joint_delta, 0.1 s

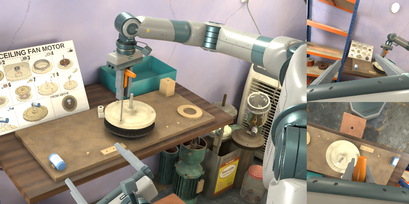R joints 74 47 -69 95 -100 101 -110, 636 -315 215, 0 0 -100, 40 91 0, 23. L joints -6 20 16 144 -114 58 4, 502 202 307, 77 -63 -8, -55 -72 43, 128. Torso joints 760. Base. Camera 190 914 920, 23 -85 -48, -95 -31 10

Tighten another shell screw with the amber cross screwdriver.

R484496522499490509874487 L501500500500500500501500 B500500500
